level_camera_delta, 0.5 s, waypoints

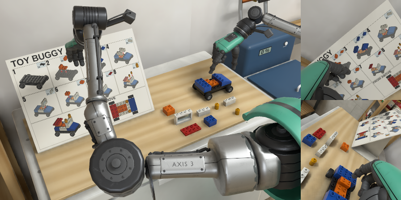R 252 655 1035, -12 99 -6, -90 -14 -42, 62, tips 15 -6 124, 15 99 125, 6 44 75, -10 41 66, -21 39 60. L -174 475 758, 0 100 0, 47 0 -88, 96, tips 15 12 123, 21 -106 124, 4 -106 125, -13 -107 122, -28 -104 102. Base. Camera 759, -2 61 79, 100 3 0

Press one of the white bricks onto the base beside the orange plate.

R510501465498563494469t500522500i500479500m500500500r500500500l501500500 L501500500500500500500 B500500500
